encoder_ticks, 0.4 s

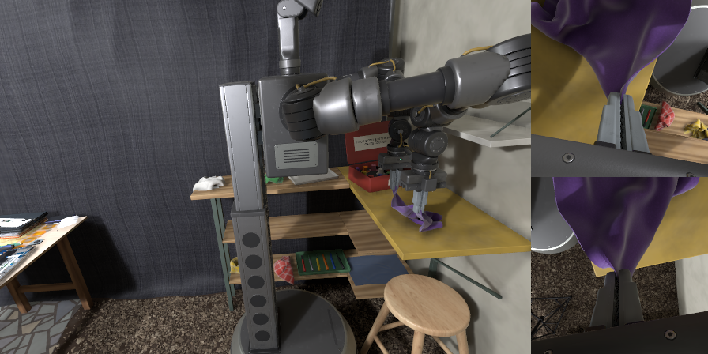R joints 102 20 -117 125 -64 -4 101, 408 -152 125, 0 1 -100, 100 2 0, 3. L joints 100 1 -111 112 -68 2 111, 406 22 128, 0 0 -100, -100 -3 0, 2. Torso joints 743. Base. Camera -5 -902 548, -5 93 -36, 100 2 -8
3210,2275,715,3474,1315,2006,3192,3,3182,2054,790,3320,1278,2066,3315,2,743,0,0,2048

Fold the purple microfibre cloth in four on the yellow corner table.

3275,2323,719,3471,1309,2075,3144,2,3232,2052,814,3290,1270,2133,3294,3,745,0,0,2048
